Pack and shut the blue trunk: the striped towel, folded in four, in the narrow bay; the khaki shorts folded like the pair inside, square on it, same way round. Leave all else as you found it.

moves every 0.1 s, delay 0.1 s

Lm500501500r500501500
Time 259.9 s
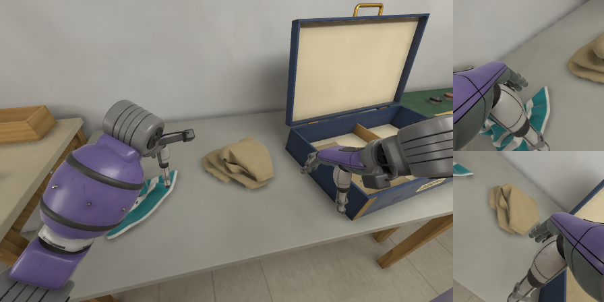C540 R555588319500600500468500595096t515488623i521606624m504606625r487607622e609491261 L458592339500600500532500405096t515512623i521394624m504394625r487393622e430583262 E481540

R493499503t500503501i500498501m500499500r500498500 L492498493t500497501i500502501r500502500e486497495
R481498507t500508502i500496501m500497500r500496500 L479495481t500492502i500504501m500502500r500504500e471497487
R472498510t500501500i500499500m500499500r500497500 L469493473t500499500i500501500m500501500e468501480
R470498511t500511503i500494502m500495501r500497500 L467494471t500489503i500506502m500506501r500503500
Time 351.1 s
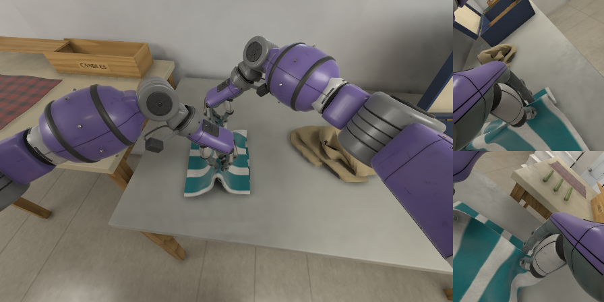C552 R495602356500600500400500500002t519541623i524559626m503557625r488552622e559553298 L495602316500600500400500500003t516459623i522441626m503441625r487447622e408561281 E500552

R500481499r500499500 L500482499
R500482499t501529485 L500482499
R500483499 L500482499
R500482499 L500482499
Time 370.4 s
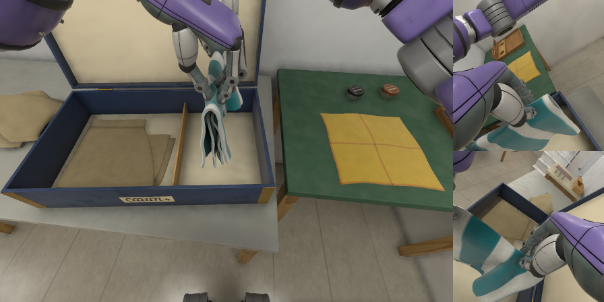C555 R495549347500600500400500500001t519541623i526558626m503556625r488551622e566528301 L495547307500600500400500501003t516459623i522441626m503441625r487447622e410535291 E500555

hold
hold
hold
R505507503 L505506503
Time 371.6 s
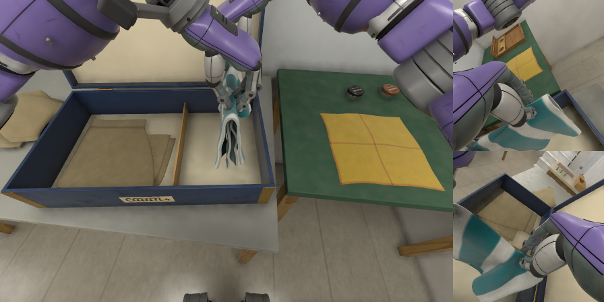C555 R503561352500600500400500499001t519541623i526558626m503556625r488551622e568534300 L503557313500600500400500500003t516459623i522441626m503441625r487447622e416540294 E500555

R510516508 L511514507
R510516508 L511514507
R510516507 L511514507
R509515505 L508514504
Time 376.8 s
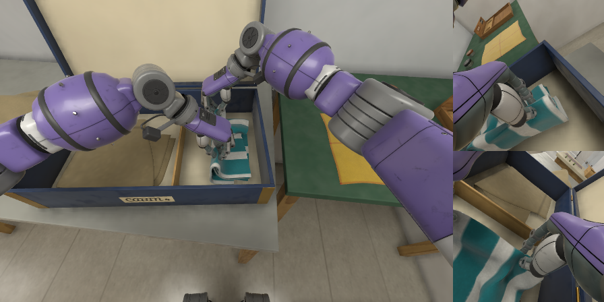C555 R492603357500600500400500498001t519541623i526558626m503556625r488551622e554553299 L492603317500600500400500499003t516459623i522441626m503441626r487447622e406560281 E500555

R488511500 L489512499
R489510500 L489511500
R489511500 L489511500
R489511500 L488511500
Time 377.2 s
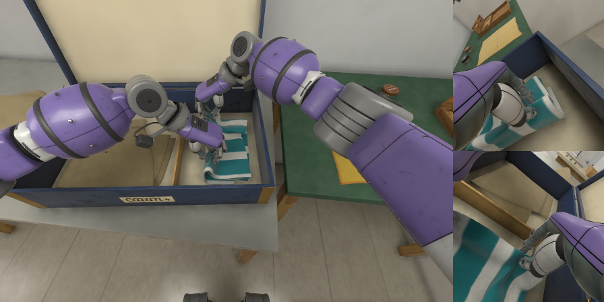C555 R487608357500600500400500498001t519541623i526558626m503556625r488551622e549554298 L487608317500600500400500499003t516459623i522441626m503441625r487447622e403561277 E500555

R488511500 L489511499
R488510500 L489511499
R489510500 L489511500
R491509500e489498500 L490510500
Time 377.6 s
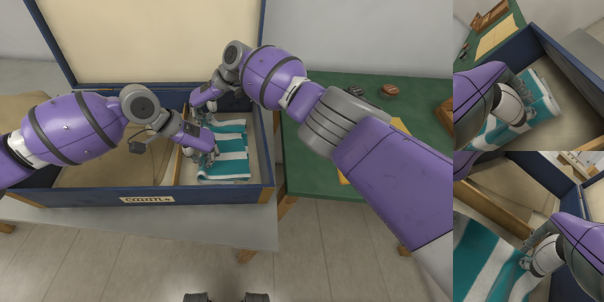C555 R482613357500600500400500498001t519541623i526558626m503556625r488551622e542555298 L483613317500600500400500499003t516459623i522441626m503441625r487447622e401562274 E500555

R492508500e491497500 L492508499
R493508500e488498499 L492507499
R492507500e486498498 L493507500
R495504500e491498499 L495505500
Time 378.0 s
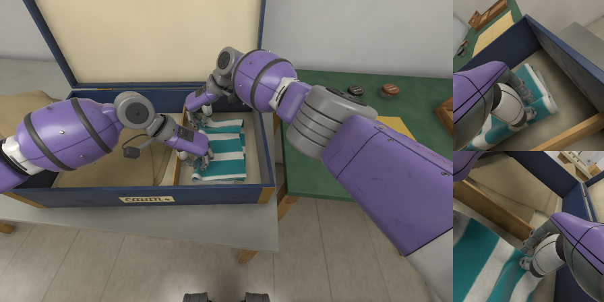C555 R478617357500600500400500498001t519541623i526558626m503556625r488551622e535554298 L478617317500600500400500499003t516459623i522441626m503441625r487447622e399563272 E500555

hold
hold
hold
R500501501 Lt502475488i498519492m501511496
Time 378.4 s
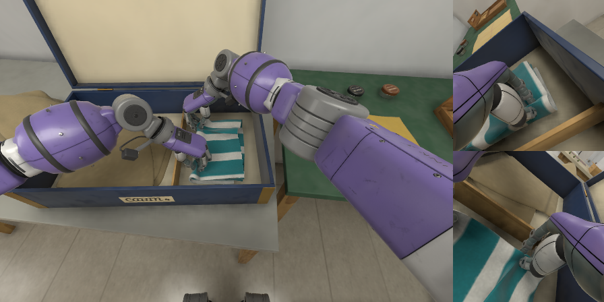C555 R477618357500600500400500498001t519541623i526558626m503556625r488551622e534554297 L477618317500600500400500499003t516459623i522441626m503441625r487447622e399563271 E500555

Rt499522491i495483494m501493497r500501500 Lt501481492i498516494m501509497
R499500500t497506498i496492497m501498499r500505500 Lt501483493i499514495m501508497
Rt496496501i497499499m501502500r500507500 Lt501488495i500511496m501506497r500499500
R499500500t497494501i497499499 L499500500t500497499i501505498m500503498r500496500
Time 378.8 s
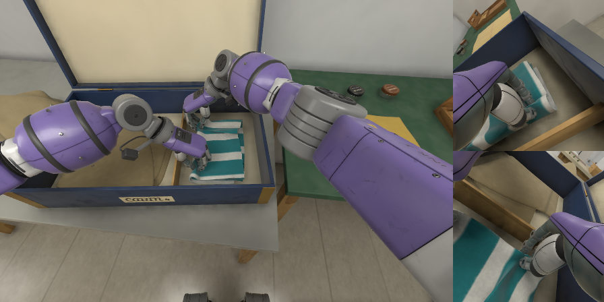C555 R477618357500600500400500498002t518541623i524559626m503556625r488553622e534553297 L477618317500600500400500499004t516460623i520441626m504441626r487447622e399563271 E500555

Rt497495501i497499499m500502500 Lt499504501i500501499m500501499r500494500
Rt497495500i497500499m500503500r500503500 Lt499506501i500499499m500499499r500493500
Rt498496500i498501499 Lt499505501i500498500
Li500498500m500498500
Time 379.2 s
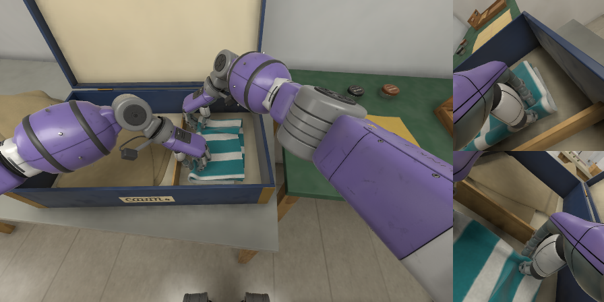C555 R477618357500600500400500498012t515533625i520559625m504560625r488559622e534553297 L477618317500600500400500499011t515466625i521441625m504441625r487441621e399563271 E500555

Rt500499500i500501500
Ri501502500m500501500r500503500 L499500500t500502499i500498500m500497500r500498500
R499500500t501500500 Lt500501499m500498500
Rm500501500r500502500
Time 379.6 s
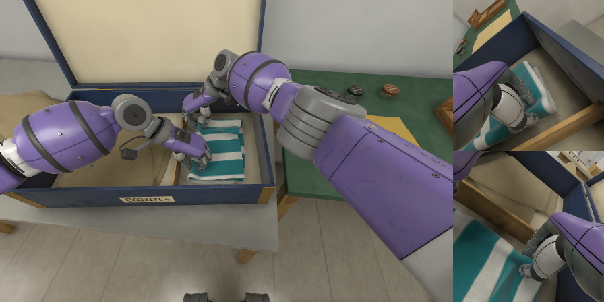C555 R477618357500600500400500498015t514531625i520561625m504561625r488562622e533553297 L477618317500600500400500499015t515469624i521439625m504438625r487438622e398563271 E500555

Ri501501501
Rt500498500i500502501m500502500r500502500 Lt500501500i500498500m500498500r500498500
R500499500m500502500
Ri500501500 L499500500i500498500
R500500500
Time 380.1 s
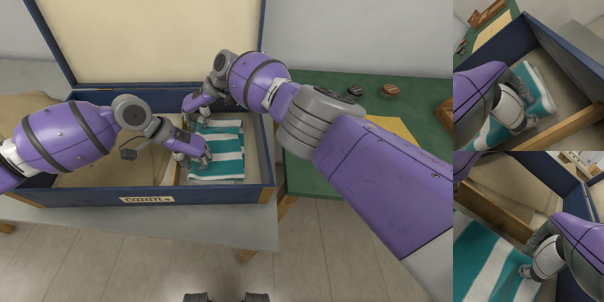C555 R476618357500600500400500498019t515530625i521564626m504564625r488565622e533553297 L477618317500600500400500499019t515470624i521437625m504436625r487436622e398563271 E500555

Rt500498500i500502500m500502500r500502500 Lt500503500i500497500m500497500r500497500
R499500500
Rm500502500 Lm500498500
hold
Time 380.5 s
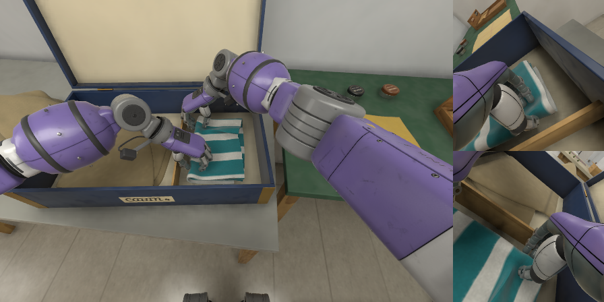C555 R476618357500600500400500498022t515528625i521566626m504565625r488567622e533553297 L477618317500600500400500499025t514473624i521434625m504434625r487433622e398563271 E500555

R499499500 L499499500
R499494500m500503501 L499494500
R499489500t500499500i500501500r500501500 L500488500
R500486500e512492503 L500486500
R501486499e513491505 L500486500m500499500
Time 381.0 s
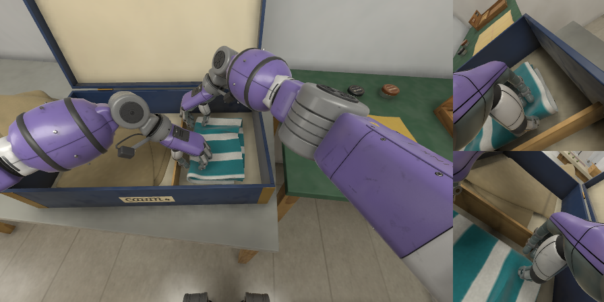C555 R476614357500600500400500498024t515528624i521566626m504567626r488567622e536551298 L477614317500600500400500499025t514473624i521434625m504434625r487433622e397561271 E500555

R501487500 L500486500
R500487500t501499500 L500487500i500499500
R500486500 L500487500
R502486499500501500500t500498500i500502500m500501500r500501500 L500486500500499500500t501502500i500498500m500499500r500498500
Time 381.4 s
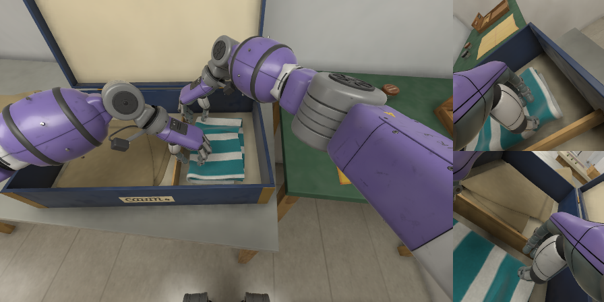C555 R476609357500600500400500499025t515527624i521567626m504567626r488568622e539549299 L476609317500600500400500499025t514473624i521433625m504433625r487433622e397560272 E500555

R510483494500505500500 L497483500500495500500
R520481488500510500500t500499500i500501500 L493481499500492500500t500503500i500498500m500498500r500497500
R526478484500512500500t500498500i500502500m500502500r500502500 L492479499500490500500m500498500
R526477482500512501500t500499500i500500499m500501500r500501500e553487495 L491478500500489500500t500502500i500498500m500498500r501498500e488485493
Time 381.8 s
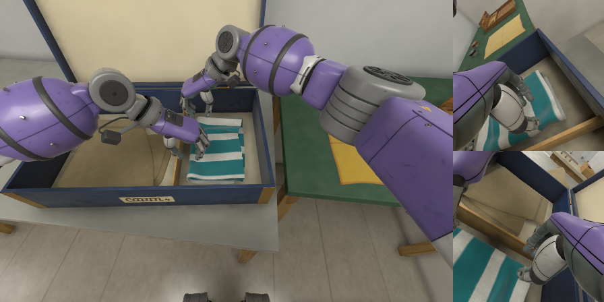C555 R481602354501600500400501506028t515525625i521569626m504568626r488569622e553547300 L475602317500600500400500492029t515475624i521431625m504432625r487431622e394557271 E500555

R526478481499513501500t500497500i500503500m500503500r500503500 L490477500500488500500t500502500i500498500m500498500r501498500
R526478481499513501500t500499500i500501500m500500499r500501500 L491477499500488500500t500502500i500498500m500498500r500498500
R526478482499513500500t500497500i500503500m500503499r500503500 L491477499500489500500t500502500i500498500m500498500r500498500
R526477482499513500500t500499500i500501500m500501500r500501500 L491478500500489500500t500502500i500498500m500498500
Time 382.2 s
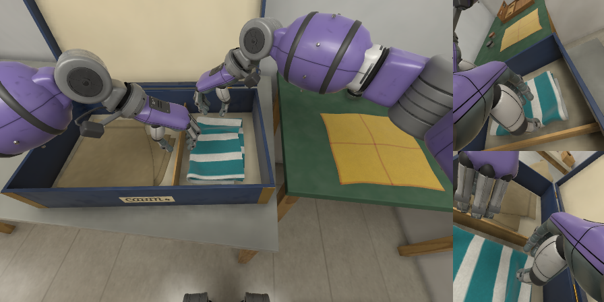C555 R492592346500600501403500526032t515523624i521571626m504571626r488571622e574542297 L471592317500600500403500475033t515477624i521429625m504429625r488428622e390551268 E500555

R526477482499513500500t500497500i500503500m500504500r500503500 L491478500500489500500t500503500i500498500m500498500r500498500
R527477482499513500500t500499500i500501500m500501500r500501500 L490477500499488500500i500498500m500498500
R526478483499512500500t500496500i500504500m500503500r500504500e529483483 L490477499499489500500t500503500i500497500m500497500r500497500
R527477483500513500500t500499500i500501500m500501500r500501500 L491477499500489500500i500498500r500498500
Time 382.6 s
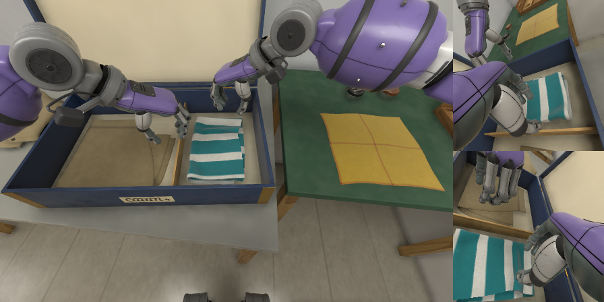C555 R504582338500600500411500545037t515521624i521573626m504573625r488573622e589536290 L467582317500600500409500458039t515480624i521427625m504427625r488426622e386546265 E500555

R527477482500513500500t500496500i500504500m500504500r500504500 L491478500500489500500t500503500i500497500m500497500r500497500
R525479483499512500500i500502500 L491479500500489500500
R517485489499508499500m500502500 L493485500500492500500
R506494496499503499500
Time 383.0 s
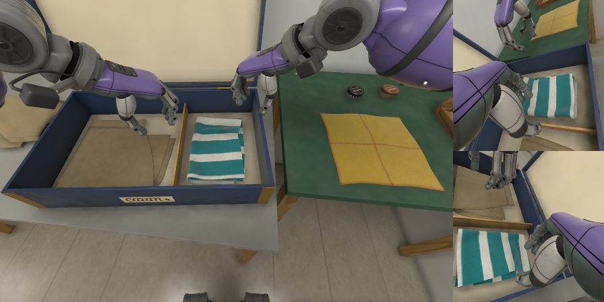C555 R515572331500600501421499561044t514518624i521576626m504576625r488577622e601530282 L463572316500600500418500443045t515483624i521423625m504423625r488423622e383542262 E500555

hold
hold
hold
B500501500
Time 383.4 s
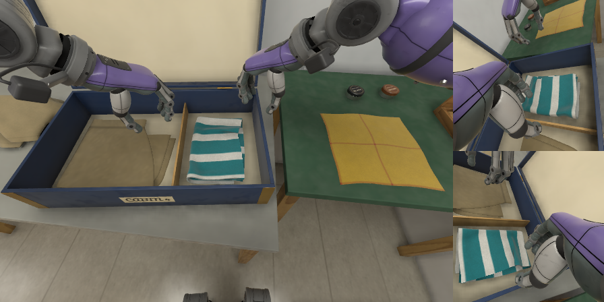C555 R517571330500600500423500563045t514517624i521576626m504577625r488578622e602529281 L462571316500600500419500441046t515483624i521423625m504423625r488423622e383541262 E500555

B500503500
L500500500 B500507500
B501510500
B501513500
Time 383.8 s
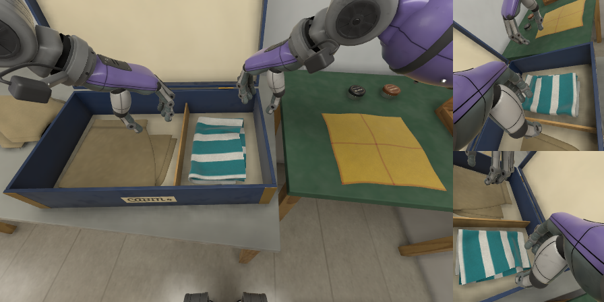C555 R517571330500600500423500563045t514517624i521576626m504577625r488578622e602529281 L462571316500600500419500441046t515483624i521423625m504423625r488423622e383541262 E500555

B501515500
B500518500
B500521500
B501523500
